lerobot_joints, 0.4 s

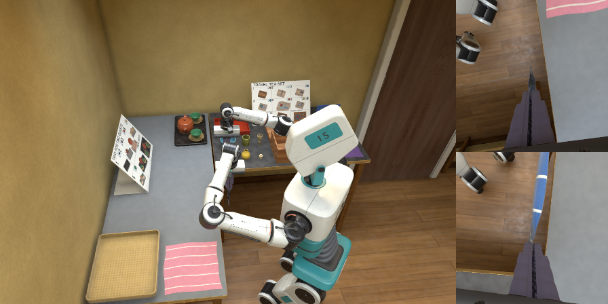R joints 104 12 -80 49 -80 108 -85, 562 -93 1064, -8 11 -99, 80 60 0, 2. L joints 108 31 -81 102 -74 97 21, 428 86 1063, 9 -11 -99, 79 61 0, 2. Torso joints 325. Base. Camera -174 1014 2227, 42 -63 -65, -83 -55 0
{"right_j1.pos": 103.6, "right_j2.pos": 11.6, "right_j3.pos": -80.0, "right_j4.pos": 48.9, "right_j5.pos": -79.9, "right_j6.pos": 107.7, "right_j7.pos": -85.4, "right_grip.pos": 1, "left_j1.pos": 108.0, "left_j2.pos": 31.4, "left_j3.pos": -80.7, "left_j4.pos": 102.0, "left_j5.pos": -73.7, "left_j6.pos": 97.3, "left_j7.pos": 21.5, "left_grip.pos": 1, "t1.pos": 324.7, "forward.pos": 0.0, "left.pos": 0.0, "turn_left.pos": 0.0}

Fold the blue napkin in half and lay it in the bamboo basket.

{"right_j1.pos": 103.6, "right_j2.pos": 11.6, "right_j3.pos": -80.1, "right_j4.pos": 48.4, "right_j5.pos": -79.9, "right_j6.pos": 107.7, "right_j7.pos": -85.8, "right_grip.pos": 2, "left_j1.pos": 107.9, "left_j2.pos": 31.1, "left_j3.pos": -80.8, "left_j4.pos": 101.5, "left_j5.pos": -73.7, "left_j6.pos": 97.4, "left_j7.pos": 21.4, "left_grip.pos": 0, "t1.pos": 324.7, "forward.pos": -51.3, "left.pos": -2.3, "turn_left.pos": 4.3}
